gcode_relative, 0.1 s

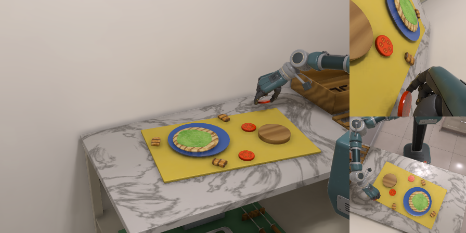R 647 -417 67, 36 -19 -91, 48 88 1, 32, tips 15 14 124, 15 80 126, 6 44 69, -10 41 61, -21 40 55. Base. Camera -252 973 920, 62 -61 -49, -71 -70 -1

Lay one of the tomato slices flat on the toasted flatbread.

G91 G1 X0.0 Y0.0 Z0.0 A0.0 B0.0 C0.0 S17.4
M100 (little) -0.5 0.1 1.1
